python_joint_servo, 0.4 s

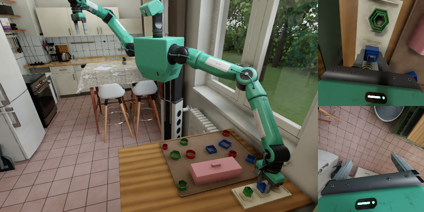R joints 5 128 23 103 -45 104 -154, 396 -419 709, 0 0 -100, 0 100 0, 110. L joints 12 81 -59 49 -63 51 -79, 287 863 51, -1 0 -100, -56 -83 1, 35. Torso joints 854. Base. Camera 996 850 757, -66 -60 -45, -66 75 -2
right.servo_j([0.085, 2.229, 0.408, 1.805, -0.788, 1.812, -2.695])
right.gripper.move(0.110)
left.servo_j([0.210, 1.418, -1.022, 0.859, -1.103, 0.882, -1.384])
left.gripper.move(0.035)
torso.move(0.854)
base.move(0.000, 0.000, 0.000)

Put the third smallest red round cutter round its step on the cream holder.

left.servo_j([0.210, 1.414, -1.019, 0.850, -1.094, 0.892, -1.396])
left.gripper.move(0.050)
